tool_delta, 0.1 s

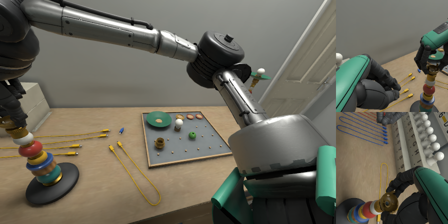R -308 204 202, 1 100 0, -98 1 21, 31, tips 14 24 124, 23 71 125, 6 71 125, -10 42 57, -22 41 51. L -459 156 126, 59 79 19, -1 25 -97, 0, tips 14 -43 124, 22 -52 126, 4 -52 125, -12 -51 122, -28 -53 109. Base. Head -41 24. Camera 474, 8 55 83, 99 -15 0

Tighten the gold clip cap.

R500500502500500559485t502513497i499493499m500494499r500501499l500500501 L499500500t501496499i499504499m500500500r500499500l500500500 B500500500
